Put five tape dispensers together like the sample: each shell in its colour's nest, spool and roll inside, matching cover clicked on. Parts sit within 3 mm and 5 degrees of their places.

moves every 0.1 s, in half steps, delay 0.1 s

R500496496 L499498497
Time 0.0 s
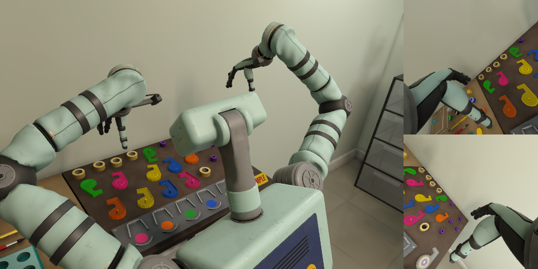C529 R541589487500600500430500572081t513490603i518589604m503590605e613594471 L455605429500600500570500428081t513510603i518411604m503410605e431585353

L496496495
L488496493
L472498485
L453498477
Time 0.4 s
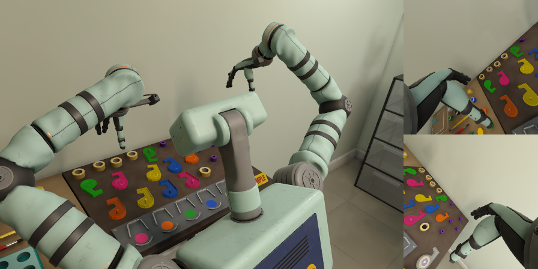C529 R541589487500600500430500572081t513490603i518589604m503590605e613594471 L453605428500600500570500428081t513510603i518411604m503410605e430585352

L439498473
R499496497 L429498470
L423498468
L423498468
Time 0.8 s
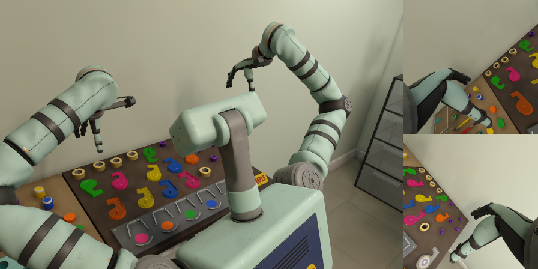C529 R541589487500600500430500572081t513490603i518589604m503590605e613594471 L437605422500600500569500428081t513510603i518411604m503410605e425591342

L431498471
L442496473
L458500480
L474506488e490524494
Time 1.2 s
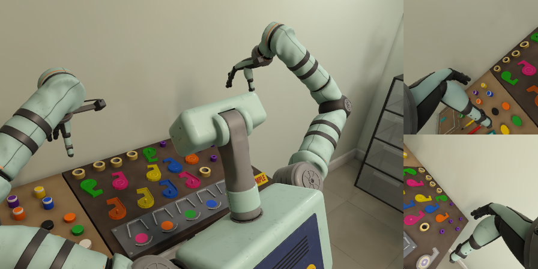C529 R541589487500600500431500572081t513490603i518589604m503590605e613594471 L425605417500600500570500428081t513510603i518411604m503410605e423595336

L488510493e491522499
L498508496e496510502
L501504498
hold
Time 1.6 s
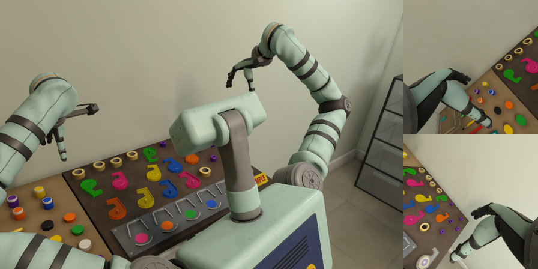C529 R541589487500600500431500572081t513490603i518589604m503590605e613594471 L422607416500600500570500428081t513510603i518411604m503410605e421598335

hold
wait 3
L502494497
hold
hold
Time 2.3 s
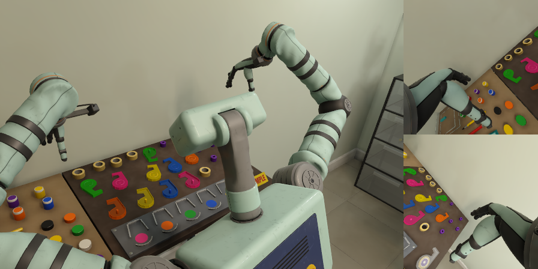C529 R541589487500600500431500572081t513490603i518589604m503590605e613594471 L422607416500600500570500428081t513510603i518411604m503410605e421598335

hold
B498496505
B494485518
B489471536
B485459550
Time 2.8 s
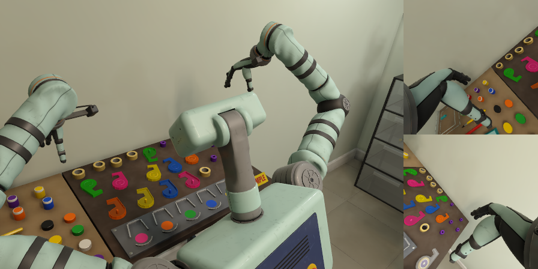C529 R539589487500600500429500570081t513490603i518589604m503590605e613594474 L422608413501600500571500430081t513510603i518411604m503410605e424598333

B482451559
B481448563
L500498500 B482450561
B484456553
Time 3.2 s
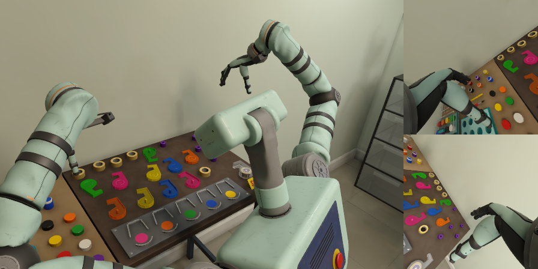C529 R536589492500600500417500555081t513490603i518589604m503590605e609594495 L436607397500600500583500445081t513510603i518411604m503410605e455598316

B488467539
B493482523
hold
hold
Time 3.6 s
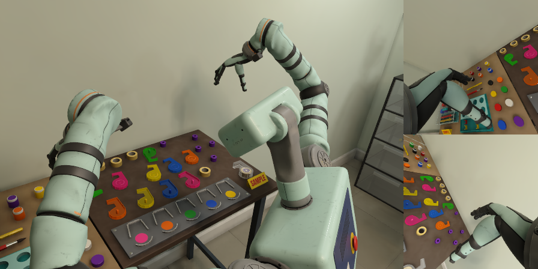C529 R533589496500600499411500546081t513490603i518589604m503590605e606594502 L443607390500600499589500454081t513510603i518411604m503410605e467598312

hold
hold
hold
hold
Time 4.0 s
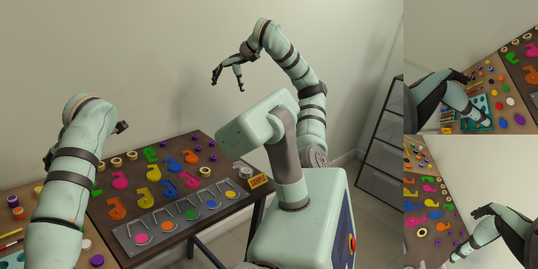C529 R532589494500600500411500546081t513490603i518589604m503590605e606594502 L441607389500600500589500454081t513510603i518411604m503410605e467598312

hold
hold
hold
hold
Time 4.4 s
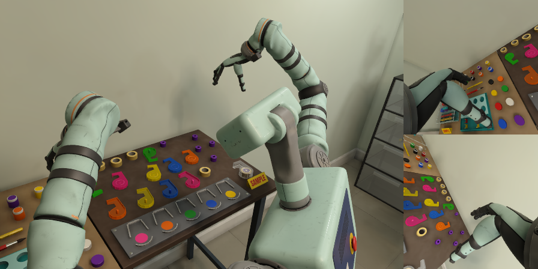C529 R533589495500600500411500546081t513490603i518589604m503590605e606594502 L442607389500600500589500454081t513510603i518411604m503410605e467598312

R494502501500494500500t500505501i500495501m500495500
R481510507500484500500t500510501i500490501m500489500
R463524514500470500500t500508501i500488501m500488500
R447538521502456501500t500505500i500495500m500495500
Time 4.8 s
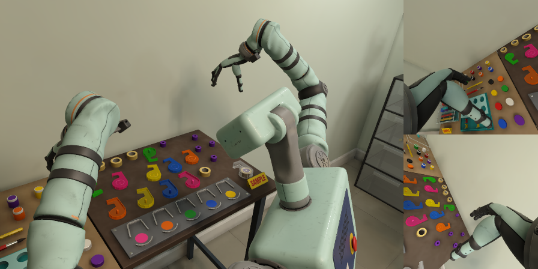C529 R531590495500600500409500541077t513494604i518583605m503585605e606594502 L442607389500600500589500454081t513510603i518411604m503410605e467598312

R436552523501446503500t500505500i500496500m500495500
R431560520499438502500i500498500m500498500
R430568513500436500500t501520500i500487500m500492499
R433574505502436501500t500505500i500498500m500498500
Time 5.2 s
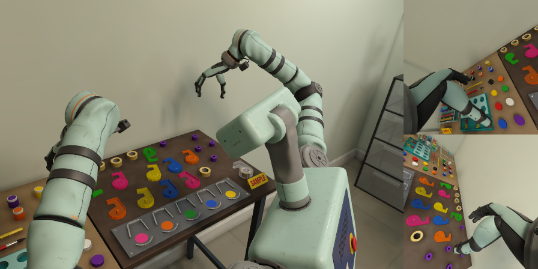C529 R515604501501600500400501497061t513502605i518575606m503576605e600597505 L442607389500600500589500454081t513510603i518411604m503410605e467598312

R440580493501436503500t500498500i500502500m500501500
R449586480499438502500
R464588463499444502500
R480586449501452503500
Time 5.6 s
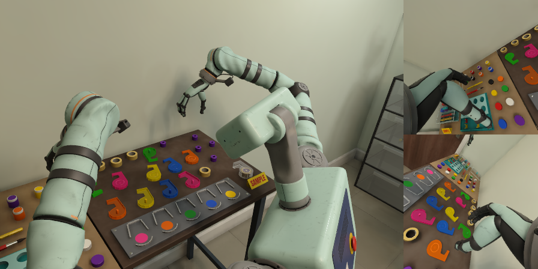C529 R502623499501600500412500452058t513505605i518575606m503576605e590600507 L442607389500600500589500454081t513510603i518411604m503410605e467598312

R497582437502460501500
R511578431500468500500
R519574425500478500500
R526572424500484500500
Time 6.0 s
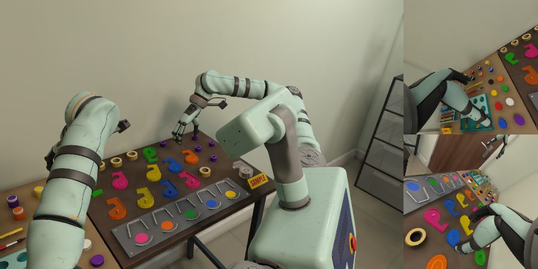C529 R501639487500600500428500431060t513504605i518575606m503576605e589604508 L442607389500600500589500454081t513510603i518411604m503410605e467598312

R529566431497490501500
R526556443497494501500
R520542461
R513532475500498500500
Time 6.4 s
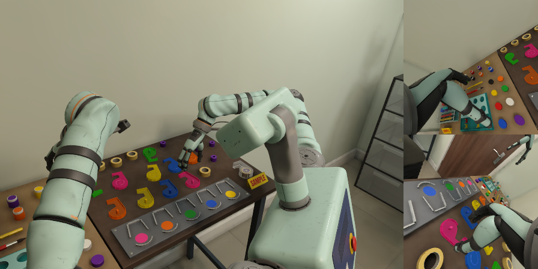C529 R507654472500600500434500425060t513504605i518575606m503576605e591607509 L442607389500600500589500454081t513510603i518411604m503410605e467598312

R506520490
R502508497
R501502498
hold
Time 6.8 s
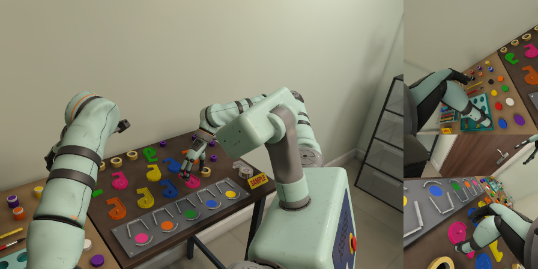C529 R508660469500600500435500424060t513504605i518575606m503576605e592608509 L442607389500600500589500454081t513510603i518411604m503410605e467598312

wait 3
R501496498
R502494497
hold
R503494499
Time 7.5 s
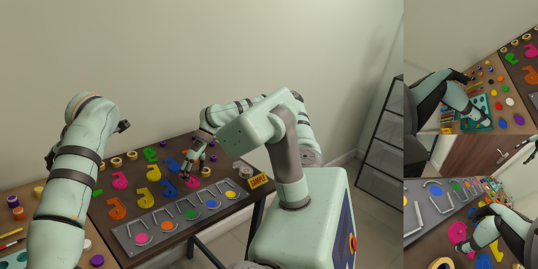C529 R508660469500600500435500424060t513504605i518575606m503576605e592608509 L442607389500600500589500454081t513510603i518411604m503410605e467598312

hold
hold
R498514496
R495528497
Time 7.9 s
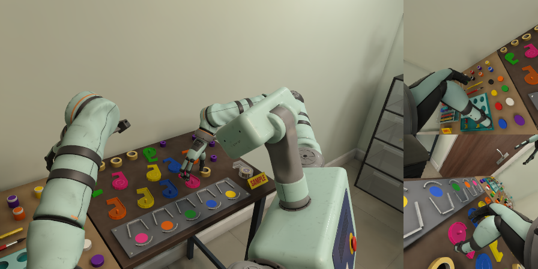C529 R508660469500600500434500424060t513504605i518575606m503576605e591609509 L442607389500600500589500454081t513510603i518411604m503410605e467598312

R497534498
R501530498500502500500t500501500i500499500m500497500
R503520499t500507500i500493500m500491500
R501510498t500500499i500501500m500499500
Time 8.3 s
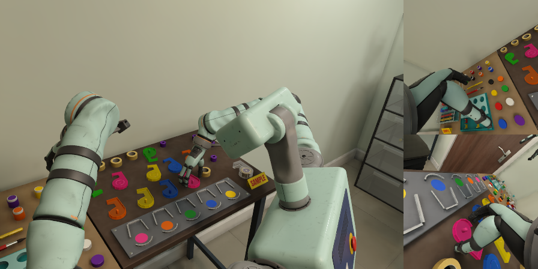C529 R508667469500600500434500425058t513504605i518575606m503575605e590611510 L442607389500600500589500454081t513510603i518411604m503410605e467598312

R501504498t500505500i500498500m500499500
Rt500512500i500494500m500497500
Rt501518498i500489499m500494499
hold
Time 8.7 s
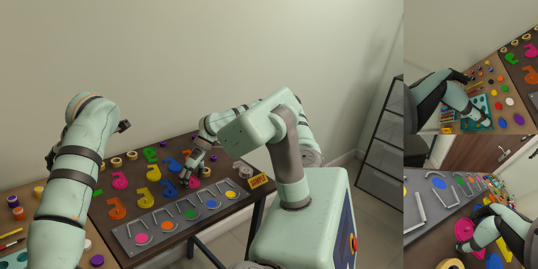C529 R508668469500600500434500425050t513508605i518571606m503570605e590611510 L442607389500600500589500454081t513510603i518411604m503410605e467598312

Rt501517498i500489499m500494500
Rt501516498i500488499m500493500
R501502498
R503494499t501517498i499488499m500493499
R503484499
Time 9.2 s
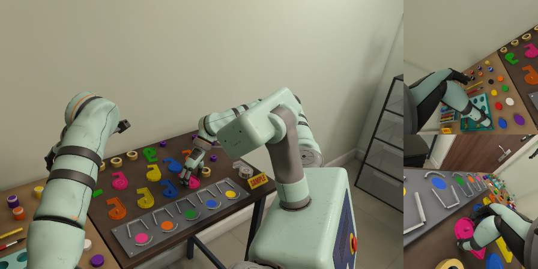C529 R508668469500600500434500425044t513511604i518568605m503567605e590611510 L442607389500600500589500454081t513510603i518411604m503410605e467598312

R501470498e498484496
R502460497e493486496
R498456489e494490498
R492458479500502500500
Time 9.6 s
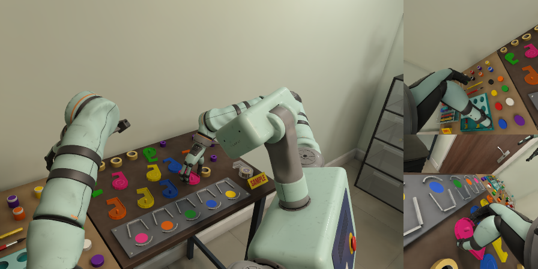C529 R508662468500600500434500425044t513511605i517568606m503567605e590608509 L442607389500600500589500454081t513510603i518411604m503410605e467598312

R481464459500504500500
R471470441500504500500
R464478425500506500500
R461486416500506500500
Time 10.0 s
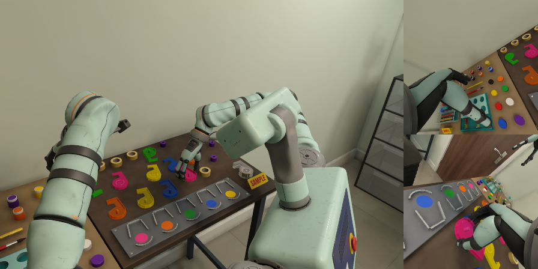C529 R502655459500600500432500427044t513511605i517568606m503567605e580606509 L442607389500600500589500454081t513510603i518411604m503410605e467598312

R459492412500506500500e415486482
R459494412499508502500e413484473
R460494413499508502500e414484467
R460498413499506502500
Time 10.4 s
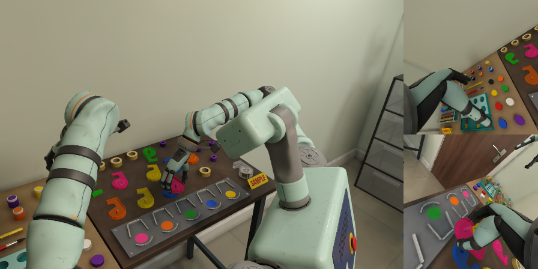C529 R494653442501600500428500430044t513511605i517568606m503567605e566603505 L442607389500600500589500454081t513510603i518411604m503410605e467597312

R457502414499506502500
R457506414499508502500
R460512413499508502500t500517497
R461518416501506503500
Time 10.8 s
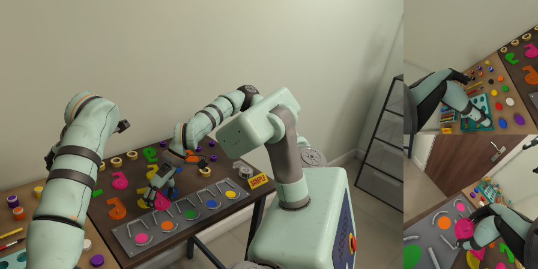C529 R484654423501600500425500434044t513511605i517568606m503567605e548600495 L442607389500600500589500454081t513510603i518411604m503410605e467598312

R465520428499506502500
R473518442499506502500
R482518460e464508463
R491516477e477508476
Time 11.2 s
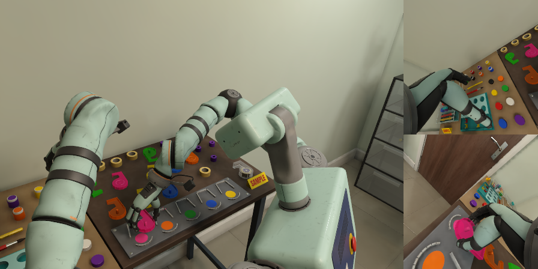C529 R476659407500600500422500438044t512511605i517568606m503567605e534600483 L442607389500600500589500454081t513510603i518411604m503410605e467598312

R498510489
R501508498
hold
R503500502500502500500
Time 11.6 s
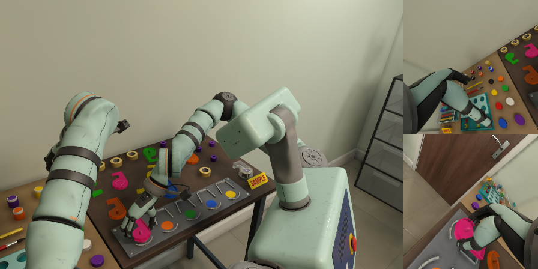C529 R475662404500600500422500438044t512511605i517568606m503567605e531601480 L442607389500600500589500454081t513510603i518411604m503410605e467598312

hold
R503496499
hold
R503500502
